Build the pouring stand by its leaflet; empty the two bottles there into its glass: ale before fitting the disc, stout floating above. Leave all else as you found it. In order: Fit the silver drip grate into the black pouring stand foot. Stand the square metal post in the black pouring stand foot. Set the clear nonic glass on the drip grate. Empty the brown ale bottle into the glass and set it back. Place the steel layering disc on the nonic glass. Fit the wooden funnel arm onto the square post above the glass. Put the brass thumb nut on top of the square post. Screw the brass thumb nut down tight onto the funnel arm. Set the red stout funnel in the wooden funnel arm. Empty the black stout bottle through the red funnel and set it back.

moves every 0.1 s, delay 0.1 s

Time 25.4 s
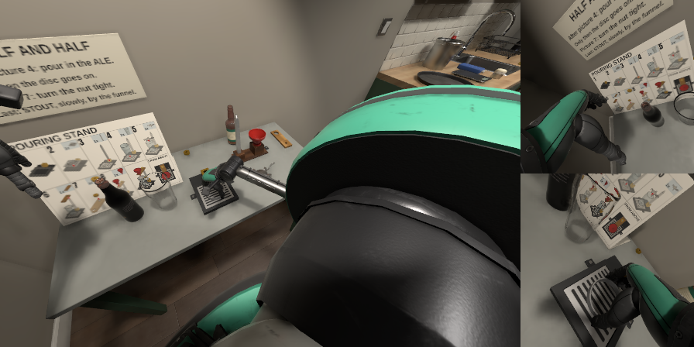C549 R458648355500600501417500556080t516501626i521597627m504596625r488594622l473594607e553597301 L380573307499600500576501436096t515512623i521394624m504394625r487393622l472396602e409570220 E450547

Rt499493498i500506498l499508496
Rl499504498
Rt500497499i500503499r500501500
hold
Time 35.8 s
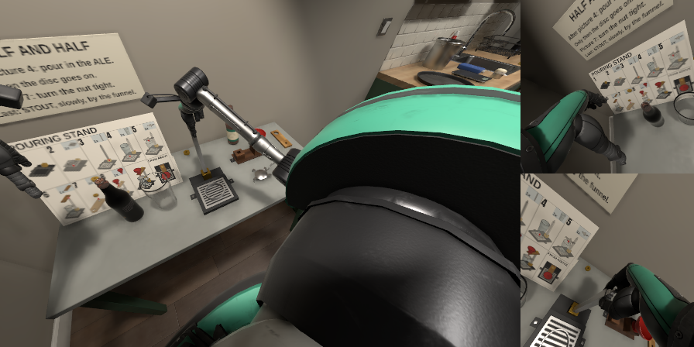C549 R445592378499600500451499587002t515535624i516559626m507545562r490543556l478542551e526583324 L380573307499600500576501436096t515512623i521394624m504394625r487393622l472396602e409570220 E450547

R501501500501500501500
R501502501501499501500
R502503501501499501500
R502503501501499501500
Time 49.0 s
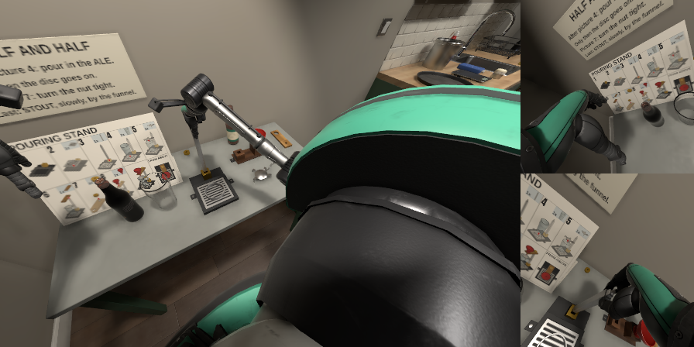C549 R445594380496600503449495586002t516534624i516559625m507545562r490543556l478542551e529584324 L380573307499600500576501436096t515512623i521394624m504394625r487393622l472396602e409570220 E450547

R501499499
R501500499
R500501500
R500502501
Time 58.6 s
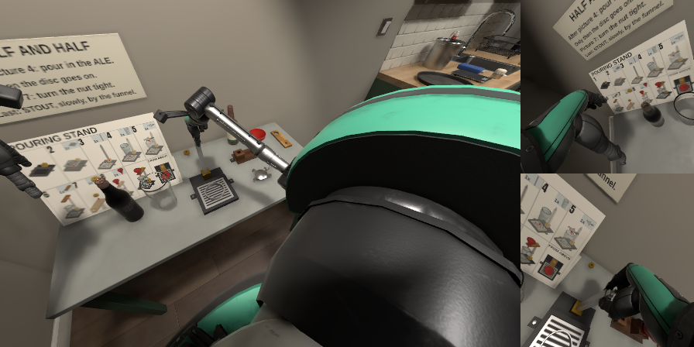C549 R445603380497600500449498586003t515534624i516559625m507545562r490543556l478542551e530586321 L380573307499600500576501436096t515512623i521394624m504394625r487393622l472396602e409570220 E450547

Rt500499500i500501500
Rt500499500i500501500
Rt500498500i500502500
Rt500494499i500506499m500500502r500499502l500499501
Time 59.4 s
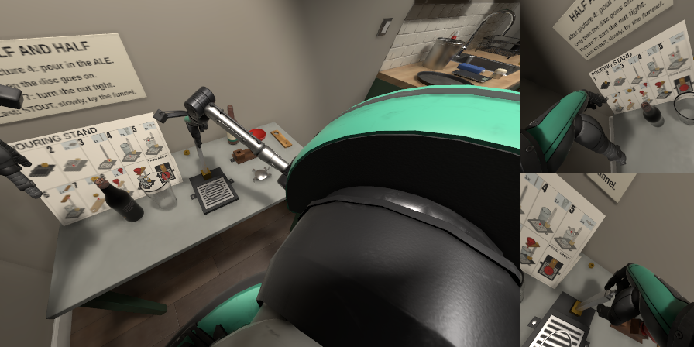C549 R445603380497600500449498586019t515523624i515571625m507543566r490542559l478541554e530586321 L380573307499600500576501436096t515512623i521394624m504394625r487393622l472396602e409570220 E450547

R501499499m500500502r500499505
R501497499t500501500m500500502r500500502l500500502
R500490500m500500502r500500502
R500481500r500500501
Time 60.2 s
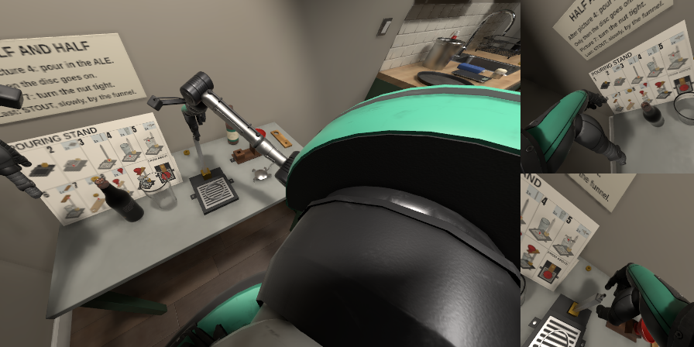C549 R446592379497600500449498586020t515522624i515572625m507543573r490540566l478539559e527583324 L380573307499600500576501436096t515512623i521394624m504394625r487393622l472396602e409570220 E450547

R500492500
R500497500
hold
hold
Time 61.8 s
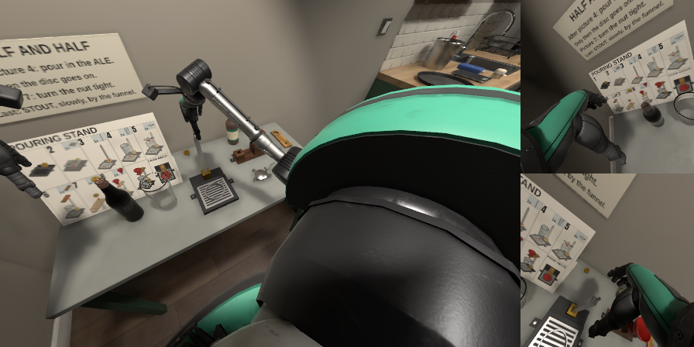C549 R446588379497600500449498586096t515489623i521605624m504599625r487597623l472596606e526582325 L380573307499600500576501436096t515512623i521394624m504394625r487393622l472396602e409570220 E450547

Rm500501500r500505499
hold
R503497496500501502500
R507493489499502504500
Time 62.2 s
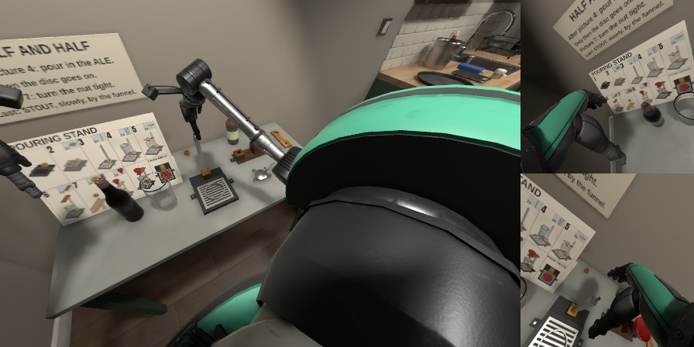C549 R446588379497600500449498586096t515488623i521605624m504607625r488607622l472604602e526582325 L380573307499600500576501436096t515512623i521394624m504394625r487393622l472396602e409570220 E450547

R513490480497503508500
R518488471495504513500
R520491466494505516500
R518495467494506517500
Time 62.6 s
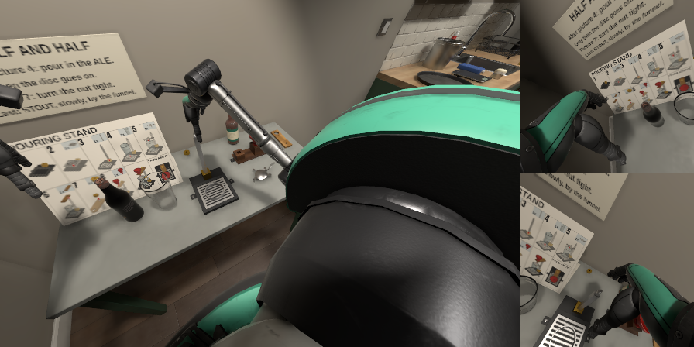C549 R450584372486599497453496588096t515488623i521605624m504607625r488607622l472604602e531586321 L380573307499600500576500436096t515512623i521394624m504394625r487393622l472396602e409570220 E450547

R515501470494506517500
R511508473493505516500
R508514477493505516500
R504519480494506517500
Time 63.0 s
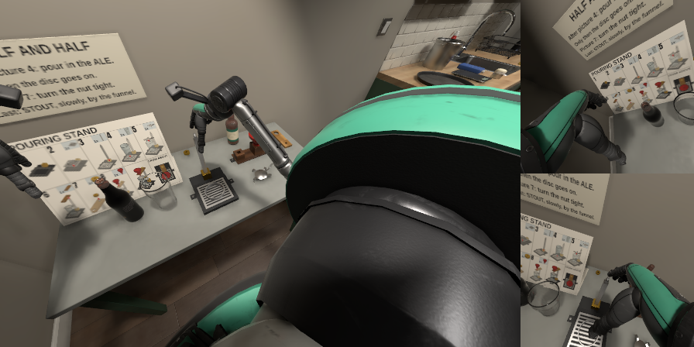C549 R455584359462592492461492592096t515488623i521605624m504607625r488607622l472604602e540596308 L380573307499600500576501436096t515512623i521394624m504394625r487393622l472396602e409570220 E450547

R501523483494506517500
R497527485494506516500
R493531487494506516500e516507456
R489534489495506517500e522501466
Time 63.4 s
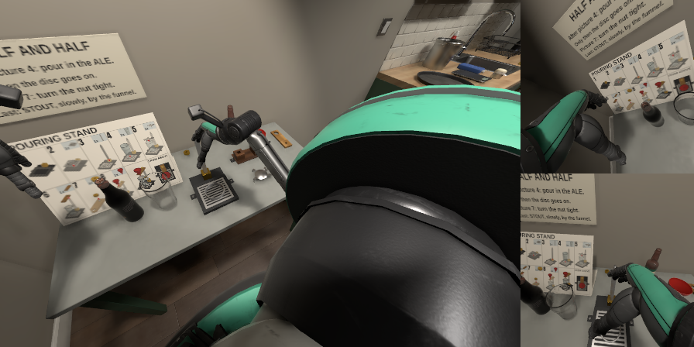C549 R454592352441580488471492595096t515488623i521605624m504607625r488607622l472604602e546602289 L380573307499600500576501436096t515512623i521394624m504394625r487393622l472396602e409570220 E450547

R486537490495506517500e523498477
R482539491494505517500e517498484
R478539493494505517500e505500487
R473539494495506517500e497501492
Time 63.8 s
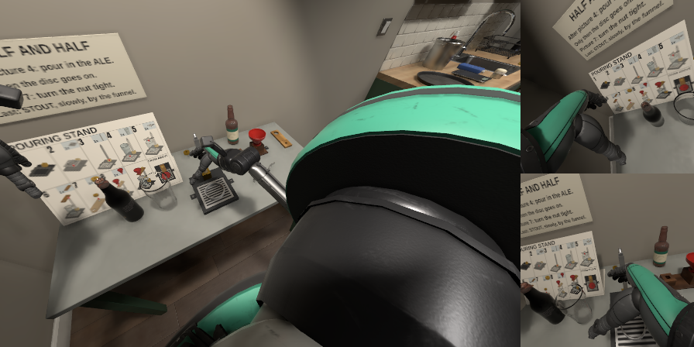C549 R448607348423563488480494598096t515488623i521605624m504606625r488607622l472604602e554602278 L380573307499600500577501436096t515512623i521394624m504394625r487393622l472396602e409570220 E450547

R470538495495506517500e490503497
R469536496495505516500e481505496
R473529497495504513500e476505493
R480519498497503509500e479504493
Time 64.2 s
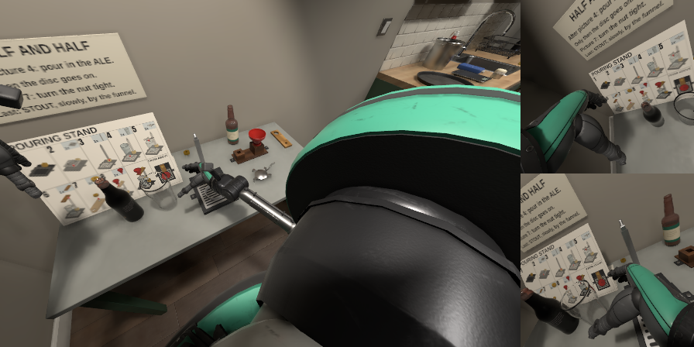C549 R436622346410542490488498599096t515488623i521605624m504606625r488607622l472604602e551603276 L380573307499600500577501436096t515512623i521394624m504394625r487393622l472396602e409570220 E450547

R488509498499502505500e487502496
R495503499
R498501500500501501500
hold
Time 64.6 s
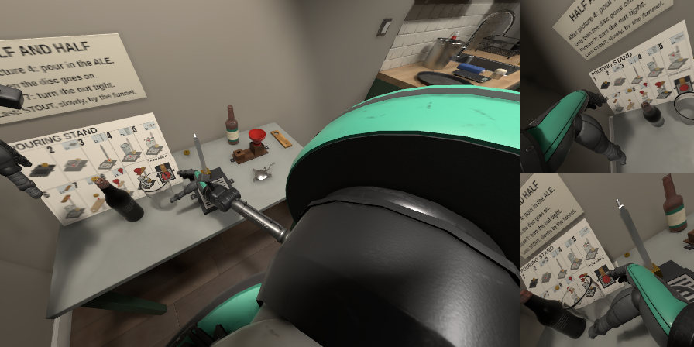C549 R430627345406533492491499600096t515488623i521605624m504606625r488607622l472604602e545605274 L380573307499600500576501436096t515512623i521394624m504394625r487393622l472396602e409570220 E450547

R500500500
hold
hold
R494502500
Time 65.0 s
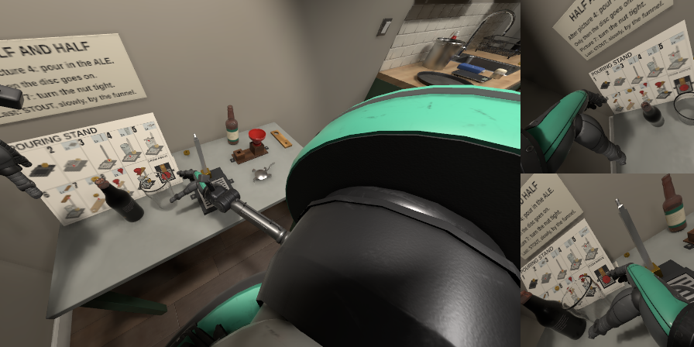C549 R430627345406533493492500600096t515488623i521605624m504606625r488607622l472604602e545605274 L380573307499600500576501436096t515512623i521394624m504394625r487393622l472396602e409570220 E450547

R487505499499500499500
R477508498
R472510497
R471510497500499500500
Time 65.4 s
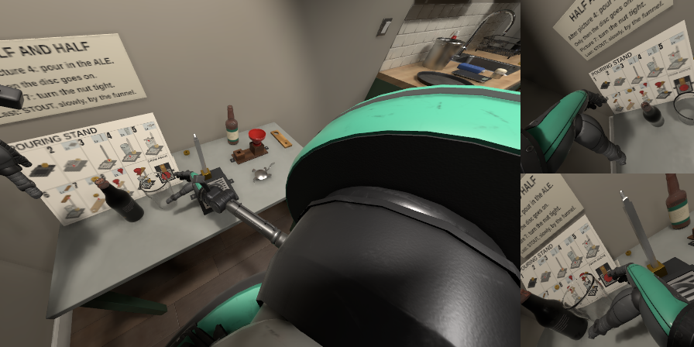C549 R425629345406534492492501600096t515488623i521605624m504606625r488607622l472604602e540605273 L380573307499600500577501436096t515512623i521394624m504394625r487393622l472396602e409570220 E450547

R475509497
R483506498
R490504499
R496501500
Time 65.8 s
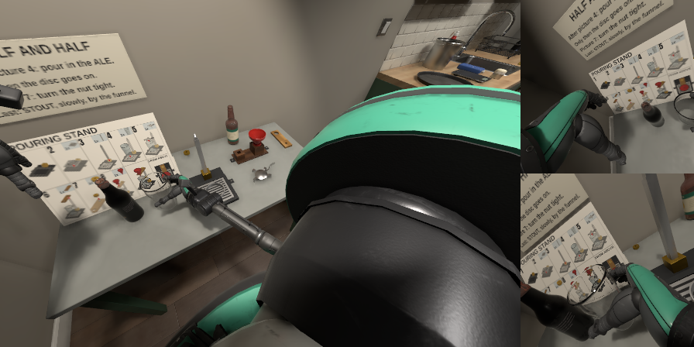C549 R415633344406533491491501600096t515488623i521605624m504606625r488607622l472604602e530605274 L380573307499600500576501436096t515512623i521394624m504394625r487393622l472396602e409570220 E450547

R498499500
hold
hold
hold
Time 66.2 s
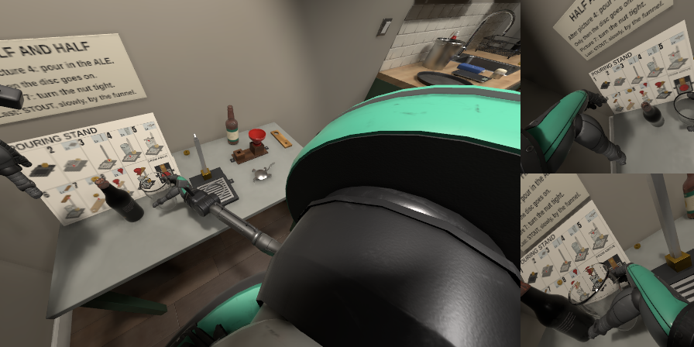C549 R414633344406533491491501600096t515488623i521605624m504606625r488607622l472604602e529605274 L380573307499600500576501436096t515512623i521394624m504394625r487393622l472396602e409570220 E450547

hold
Rt500505501i500496501m500494500r500495500l501497502
hold
Rt500506501i500494500m500494500r500496500
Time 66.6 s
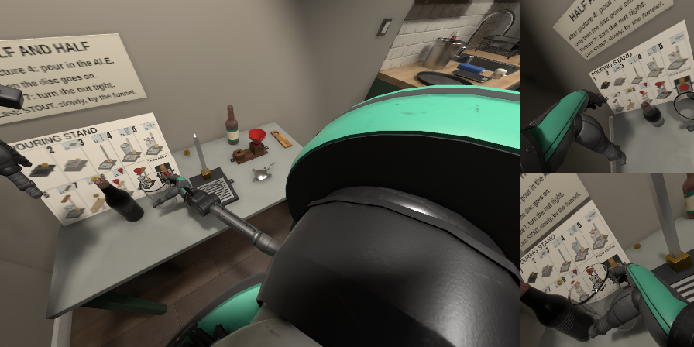C549 R414633344406534491491501600096t515489623i521604625m504605625r488605622l472604602e529605274 L380573307499600500576501436096t515512623i521394624m504394625r487393622l472396602e409570220 E450547

Rt500507500i500495500m500494500r500496500l500497502
Rt500506500i500495500m500494500r500496500l500497502
Rt500505500i500494500m500494500r500496500l500497502
Rt500506500m500495500r500496500l500496502
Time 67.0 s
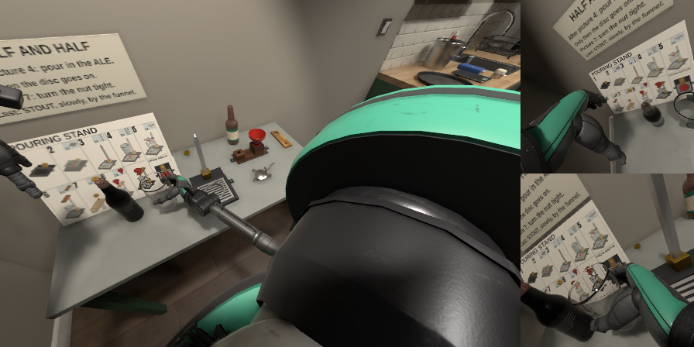C549 R414633344406534491491501600083t515498624i521596625m504596625r488599622l472600605e529605274 L380573307499600500576501436096t515512623i521394624m504394625r487393622l472396602e409570220 E450547

Rt500506500i500495500m500495500r500495500l500496502
R500500500t500503500i500501500m500495500r500495500
Rt500506500i500497500m500499500r500494500l500495502
Rt500518500i500491501m500497500r500493500l500494502
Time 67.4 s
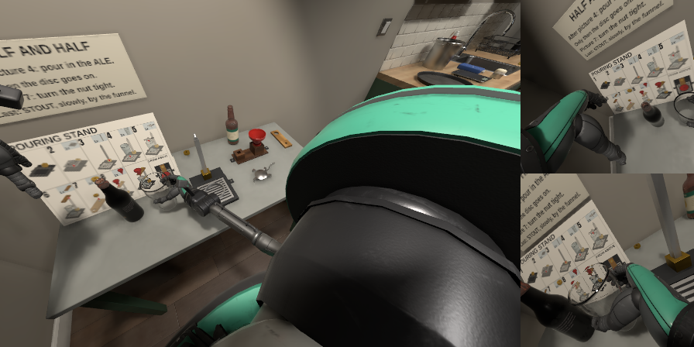C549 R414633344406534491491501600076t515501624i521593625m504591625r488593622l472595607e529605274 L380573307499600500576501436096t515512623i521394624m504394625r487393622l472396602e409570220 E450547

Rt501529499i500485501m500493500
Rt502532497i500484500m500491499
Rt502532497i500483500r500496500l500498500
Rm500491500l500499500
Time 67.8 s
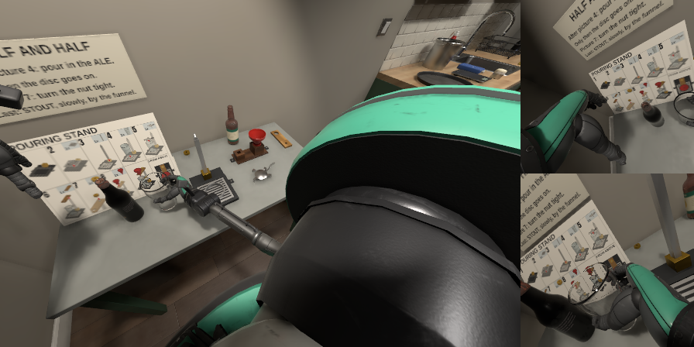C549 R414633344406534491491501600073t515504624i521592625m504591625r488589622l472589609e529605274 L380573307499600500576501436096t515512623i521394624m504394625r487393622l472396602e409570220 E450547

hold
hold
hold
hold
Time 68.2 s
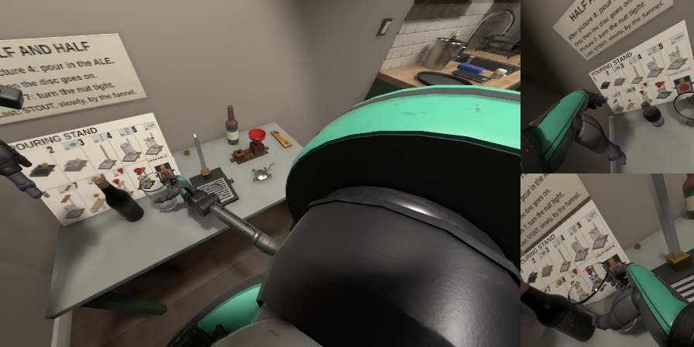C549 R414633344406534491491501600073t515504624i521592625m504591625r488589622l472588609e529605274 L380573307499600500576501436096t515512623i521394624m504394625r487393622l472396602e409570220 E450547

hold
hold
hold
R501494500
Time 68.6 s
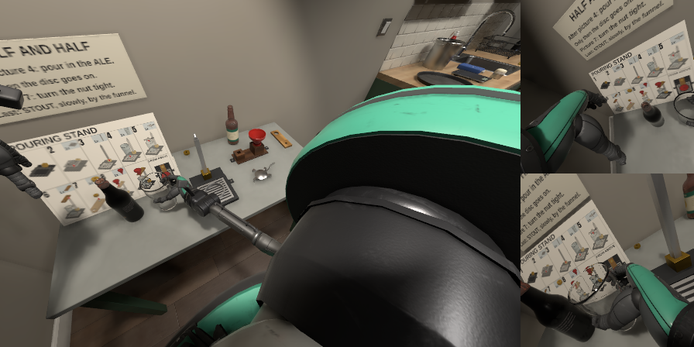C549 R414633344406534491491501600073t515504624i521592625m504591625r488589622l472588609e529605274 L380573307499600500576501436096t515512623i521394624m504394625r487393622l472396602e409570220 E450547

R503487501
R510478503
R521474506
R533473509
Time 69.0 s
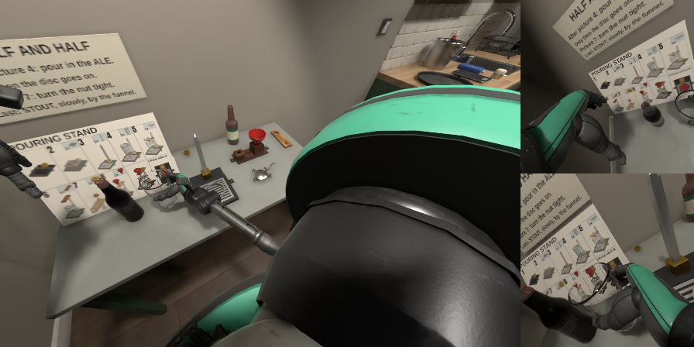C549 R415629344406534491491501600073t515504624i521592625m504591625r488589622l472588609e531605273 L380573307499600500576500436096t515512623i521394624m504394625r487393622l472396602e409570220 E450547

R541477512500500500500
R546483514
R548488515
R549493516
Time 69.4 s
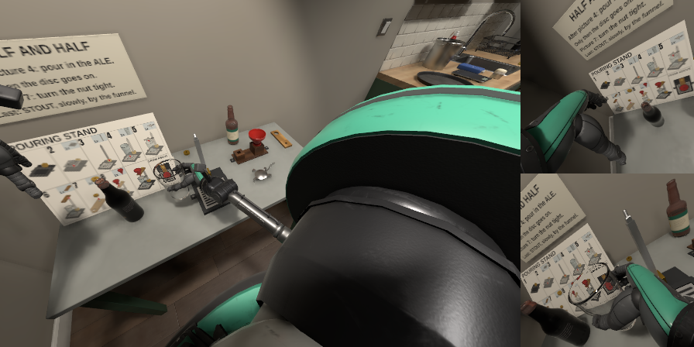C549 R431620349406534492491501600073t515504624i521592625m504591625r488589622l472588609e545605276 L380573307499600500576501436096t515512623i521394624m504394625r487393622l472396602e409570220 E450547

R549498515
R547503513
R542507511
R529509507
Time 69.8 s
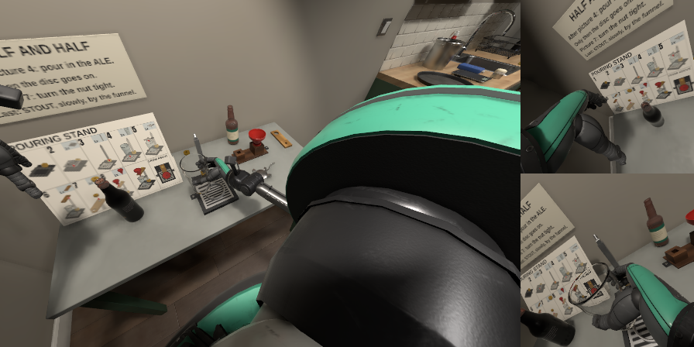C549 R451619355406534492491501600073t515504624i521592625m504591625r488589622l472588609e565598282 L380573307499600500576501436096t515512623i521394624m504394625r487393622l472396602e409570220 E450547

R516509504
R506506501
R502503501
R501500500
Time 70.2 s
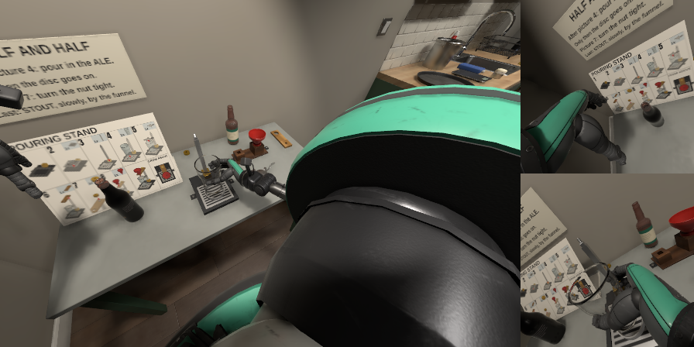C549 R459623357406534491491501600073t515504624i521592625m504591625r488589622l472588609e572593286 L380573307499600500576501436096t515512623i521394624m504394625r487393622l472396602e409570220 E450547

hold
hold
hold
hold
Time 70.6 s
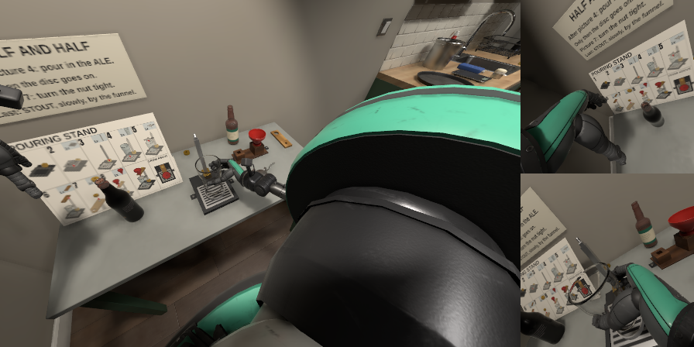C549 R459623357406534491491501600073t515504624i521592625m504591625r488589622l472588609e573593286 L380573307499600500576501436096t515512623i521394624m504394625r487393622l472396602e409570220 E450547

R499500499
R499501499
R499503499
R499504499
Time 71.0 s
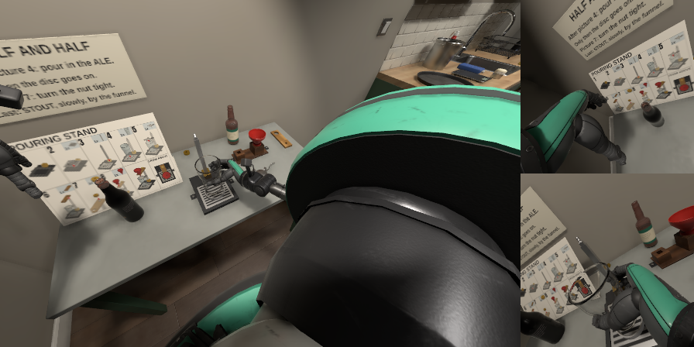C549 R459623357406534491491501600073t515504624i521592625m504591625r488589622l472588609e572593286 L380573307499600500576501436096t515512623i521394624m504394625r487393622l472396602e409570220 E450547

R500505499501500501500
R500505499
R500505499
R500504499
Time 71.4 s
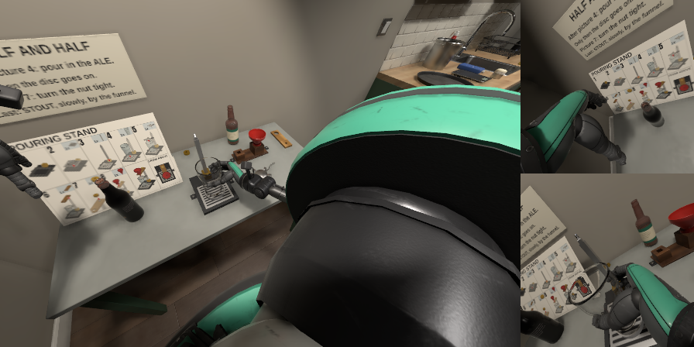C549 R459626356406533492491500600073t515504624i521592625m504591625r488589622l472588609e572593286 L380573307499600500576501436096t515512623i521394624m504394625r487393622l472396602e409570220 E450547

R501505500
R500505500
R500505500
R500504499
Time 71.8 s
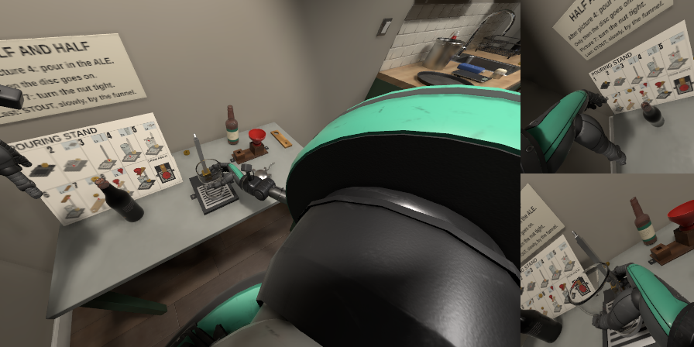C549 R459628356406533492491500600073t515504624i521592625m504591625r488589622l472588609e572593286 L380573307499600500576501436096t515512623i521394624m504394625r487393622l472396602e409570220 E450547

R501504499
R500504500
R500503500
R500499500
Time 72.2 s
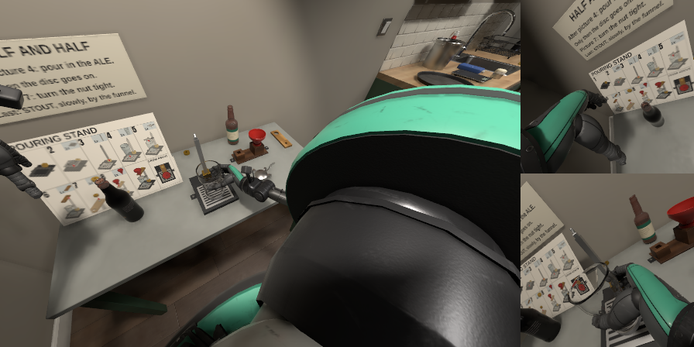C549 R459630356406533492491500600073t516504625i521592625m504591625r488589622l472588609e571594287 L380573307499600500576501436096t515512623i521394624m504394625r487393622l472396602e409570220 E450547

hold
R500499500
hold
hold
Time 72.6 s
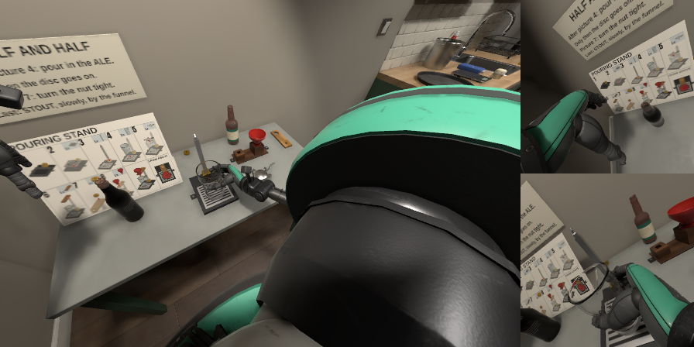C549 R459630356406533492491500600073t516504625i521592625m504591625r488589622l472588609e571594287 L380573307499600500576501436096t515512623i521394624m504394625r487393622l472396602e409570220 E450547

hold
Rt501530497m500491499
Rt500514500i500492501m500496500r500498500
Rt500499500i500501500m500500501r500501500
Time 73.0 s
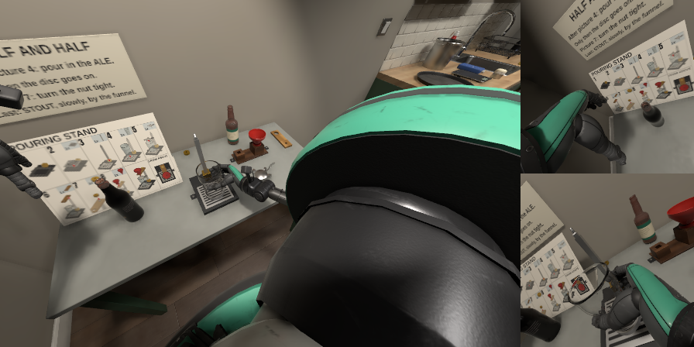C549 R459630356406533492491500600073t516504624i521592625m504591625r488589622l472588609e571594287 L380573307499600500576501436096t515512623i521394624m504394625r487393622l472396602e409570220 E450547

Rm500501500l500501500
Rt500499500i500501500m500502500r500502500
Rt500499500i500502500m500502500r500503500l500503499
Rt500498500i500503500m500503500r500504500l500504499
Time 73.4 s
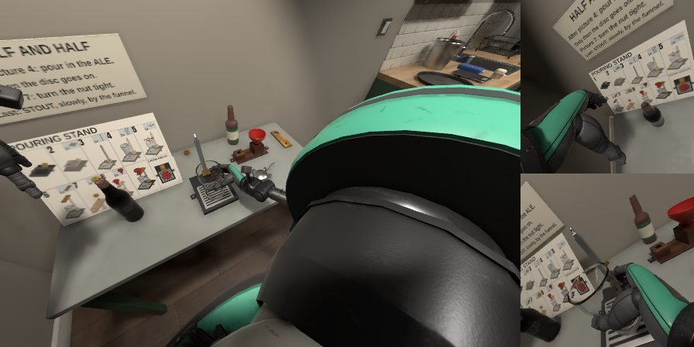C549 R459630356406533492491500600077t515501624i521594625m504593626r488590622l472589609e571594287 L380573307499600500576501436096t515512623i521394624m504394625r487393622l472396602e409570220 E450547

Rt500491500i500508500m500508500r500510500l500511495
Rt500489499m500510500r500509500l500512495
Ri500505499r500508500l500508496
Rr500505500
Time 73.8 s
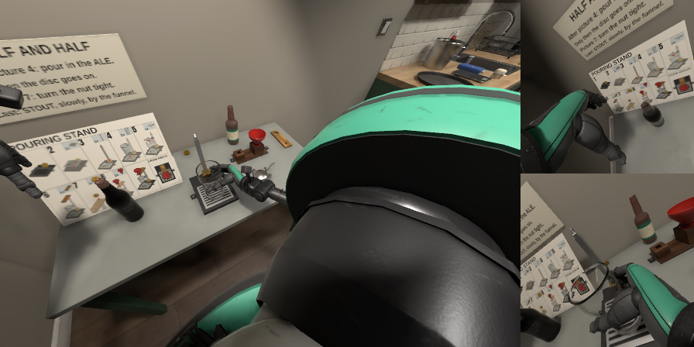C549 R459629356406533492491500600091t515494625i521601626m504599626r488599622l472596606e571594287 L380573307499600500576501436096t515512623i521394624m504394625r487393622l472396602e409570220 E450547

Rt500499500
hold
hold
hold
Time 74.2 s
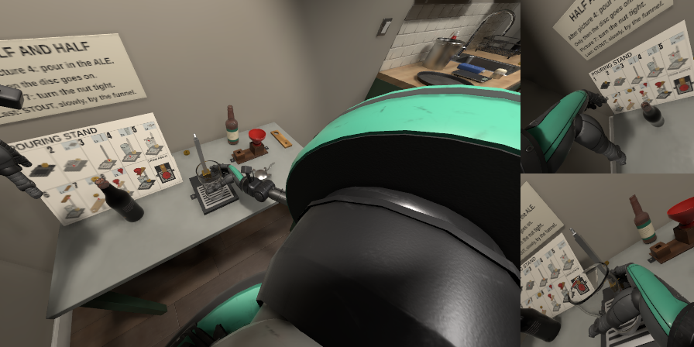C549 R459629356406533492491500600096t515489623i521604625m504604626r488605622l472603603e571594287 L380573307499600500576501436096t515512623i521394624m504394625r487393622l472396602e409570220 E450547

R501500500
hold
hold
R501499500
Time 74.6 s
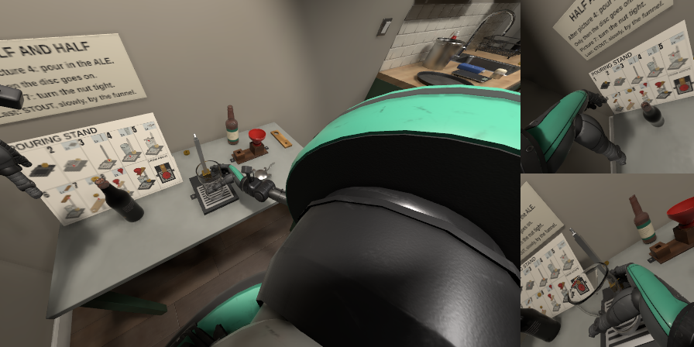C549 R459630356406533492491500600096t515489624i521604625m504604626r488605622l472603603e572593287 L380573307499600500576501436096t515512623i521394624m504394625r487393622l472396602e409570220 E450547

R507497501
R515494501
R527491502
R537487503
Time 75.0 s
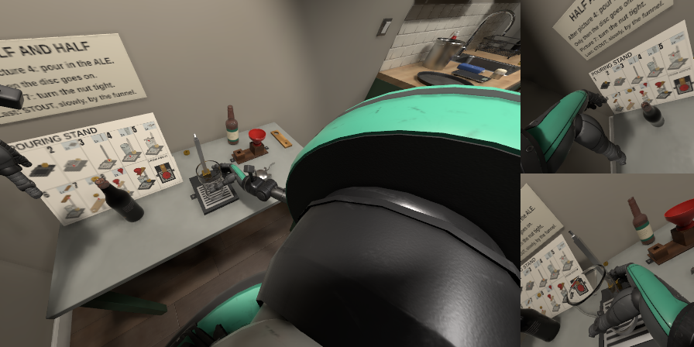C549 R462628357406533492491500600096t515489624i521604625m504604626r488605622l472603603e574592287 L380573307499600500576501436096t515512623i521394624m504394625r487393622l472396602e409570220 E450547

R536487504
R526490503
R514494501
hold
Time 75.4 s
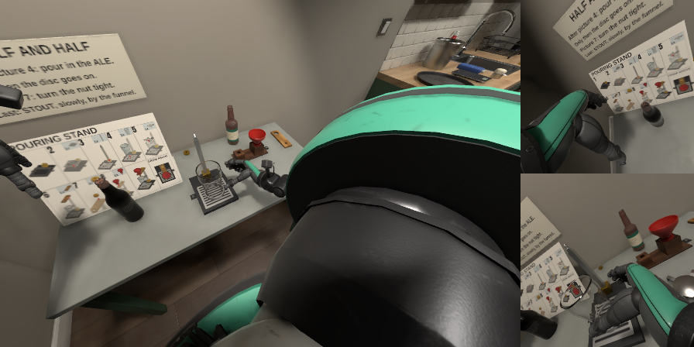C549 R475624358406533492491500600096t515489624i521604625m504604626r488605622l472603603e585582289 L380573307499600500576501436096t515512623i521394624m504394625r487393622l472396602e409570220 E450547

hold
hold
hold
hold
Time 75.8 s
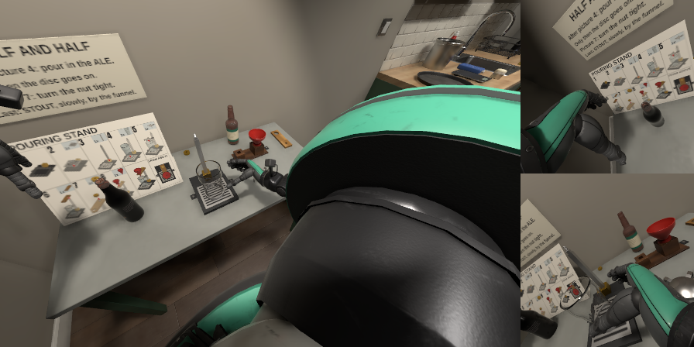C549 R476623358406533492491500600096t515489624i521604625m504604626r488605622l472603603e587580289 L380573307499600500576501436096t515512623i521394624m504394625r487393622l472396602e409570220 E450547

hold
R501501500
hold
hold
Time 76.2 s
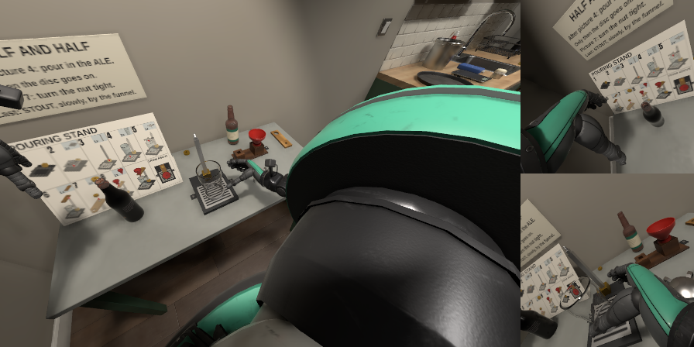C549 R476623358406533492491500600096t515489624i521604625m504604626r488605622l472603603e587580290 L380573307499600500576501436096t515512623i521394624m504394625r487393622l472396602e409570220 E450547

hold
B500499499
B502495493
B505487481
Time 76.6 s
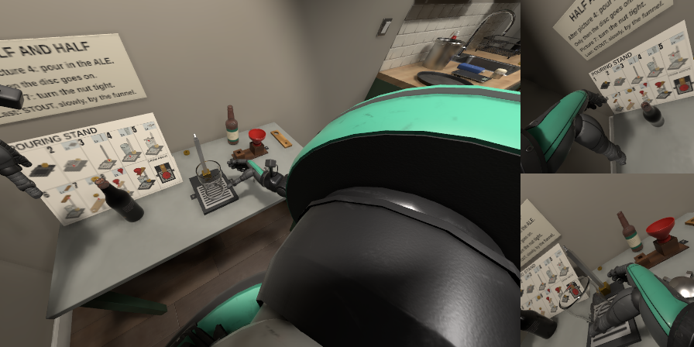C549 R476624358406533492491500600096t515489624i521604625m504604626r488605622l472603603e587580290 L380573307499600500576501436096t515512623i521394624m504394625r487393622l472396602e409570220 E450547

R500500502 B508477467
B510468455
R502502504 B512460444
B514454434
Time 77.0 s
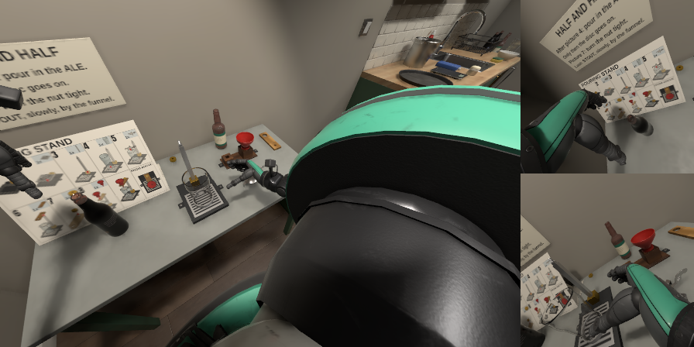C549 R476623358406533492491499600096t515489624i521604625m504604626r488605622l472603603e587580291 L381573307499600500577501436096t515512623i521394624m504394625r487393622l472396602e409570221 E450547

B515449427
B516445422
B516443419
B516442419
